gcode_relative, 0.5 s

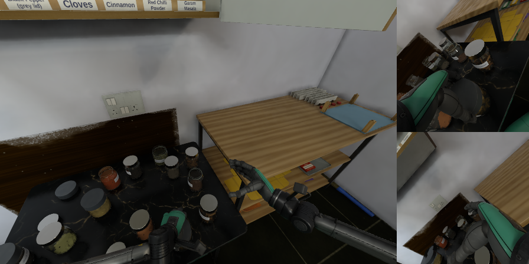R 425 -114 957, 17 97 -16, 98 -17 1, 96, tips 15 -19 119, 21 113 120, 4 114 121, -12 114 117, -28 111 97. L 330 69 749, 0 0 -100, -99 13 0, 86, tips 16 5 125, 21 -95 125, 5 -96 126, -12 -91 122, -28 -90 109. Base. Head 0 36. Camera 108 0 1404, 79 0 -62, 0 -100 0

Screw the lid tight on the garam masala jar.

T2 G91 G1 X0.4 Y-0.5 Z-0.9 A0.0 B0.0 C0.0 S70.3
